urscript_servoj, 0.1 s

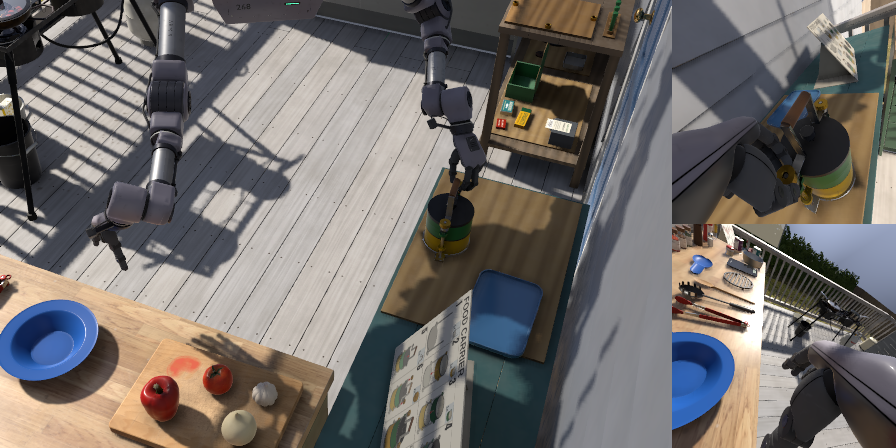R joints 53 6 33 -20 -109 142, 577 -419 261, 13 -3 -99, -84 -53 -9, 96, tips 15 -12 123, 26 105 124, 5 106 125, -16 106 122, -40 102 103. L joints -34 45 108 15 -36 55, 343 471 155, 6 -16 -99, -92 -38 0, 23, tips 17 -28 124, 22 -66 125, 5 -66 125, -11 -41 60, -27 -38 55. Torso joints 708. Base. Camera 1771 -81 1500, -70 10 -71, 14 99 1
servoj([0.9206, 0.1058, 0.5830, -0.3466, -1.8962, 2.4729]) # right
rq_move(0) # right
set_thumb([0.015, -0.012, 0.123]) # right
set_index([0.026, 0.105, 0.124]) # right
set_middle([0.005, 0.106, 0.125]) # right
set_ring([-0.016, 0.106, 0.122]) # right
set_little([-0.040, 0.102, 0.103]) # right
servoj([-0.5976, 0.7927, 1.8781, 0.2592, -0.6219, 0.9571]) # left
rq_move(194) # left
set_thumb([0.017, -0.028, 0.124]) # left
set_index([0.022, -0.066, 0.125]) # left
set_middle([0.005, -0.066, 0.125]) # left
set_ring([-0.011, -0.041, 0.060]) # left
set_little([-0.027, -0.038, 0.055]) # left
set_torso([0.708])
set_base([0.000, 0.000, 0.0000])

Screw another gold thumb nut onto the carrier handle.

servoj([0.9217, 0.1062, 0.5811, -0.3469, -1.8950, 2.4729]) # right
servoj([-0.5041, 0.5832, 1.8980, -0.0702, -0.9397, 1.3527]) # left
rq_move(191) # left
set_thumb([0.017, -0.027, 0.124]) # left
set_index([0.022, -0.066, 0.124]) # left
set_middle([0.005, -0.066, 0.124]) # left
set_ring([-0.012, -0.041, 0.060]) # left
set_base([0.000, 0.000, 0.0001])
